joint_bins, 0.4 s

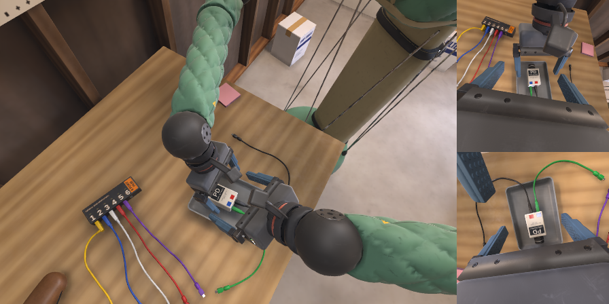R joints 60 -5 -70 61 -103 85 -73, 772 328 119, -28 31 -91, 74 67 0, 110. L joints 60 70 -77 102 -67 39 -51, 775 378 203, 34 -66 -67, -89 -46 0, 110. Torso joints 863. Camera 865 488 696, -22 -38 -90, -92 38 6

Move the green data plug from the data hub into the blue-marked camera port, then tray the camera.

129 129 129 131 129 130 130 254 128 128 128 128 128 128 128 255 128
